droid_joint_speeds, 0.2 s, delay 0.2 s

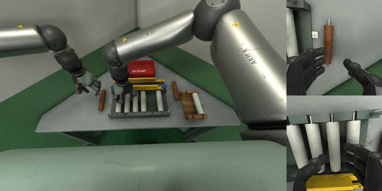R joints 103 -4 -112 95 -66 11 99, 438 86 93, 0 0 -100, -1 100 0, 37, tips 0 -26 144, 23 28 146, 0 29 146, -23 28 146. L joints 110 52 -118 115 -74 6 61, 474 277 124, 0 -1 -100, 0 100 -1, 37, tips 0 28 145, 23 -27 146, 0 -27 146, -23 -27 147. Torso joints 779. Base. Head -2 59. Camera 124 1 640, 51 -2 -86, -3 -100 0

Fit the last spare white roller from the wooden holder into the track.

[0.09, 0.58, -0.06, 0.56, 0.00, -0.11, -0.06, 0.70, 0.000, -0.003, 0.005, 0.000, 0.000, 0.000, 0.000, 0.000, 0.000, 0.000, 0.000, 0.000, 0.01, 0.01, 0.00, 0.00, -0.01, 0.01, -0.01, 0.70, 0.000, 0.000, 0.000, 0.000, 0.000, 0.000, 0.000, 0.000, 0.000, 0.000, 0.000, 0.000, -0.006, 0.000, 0.000, 0.00, 0.00, 0.00]
